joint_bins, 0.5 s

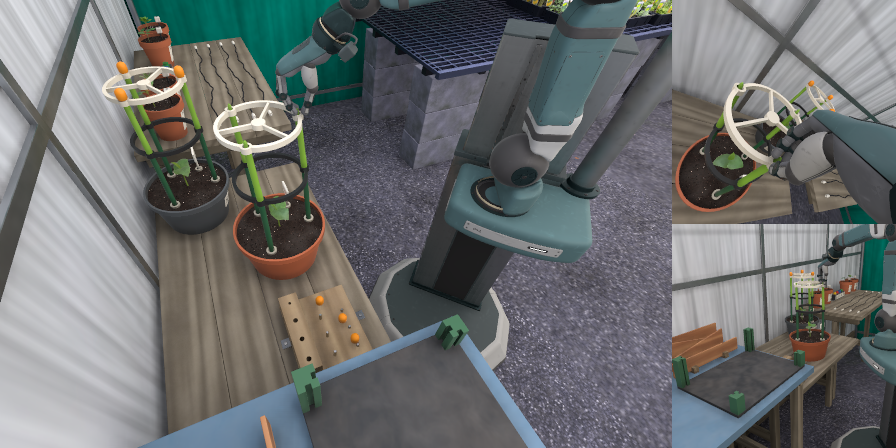R joints 74 -5 109 39 0, 208 -453 462, 0 -1 -100, 28 -96 2, 5, tips 15 35 125, 23 54 124, 6 56 124. Torso joints 511. Base. Camera 756 -117 813, -61 -28 -74, -42 91 1

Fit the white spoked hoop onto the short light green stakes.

129 125 127 128 129 30 128 129 128 129 130 129 128 130 129 128 128 128 128
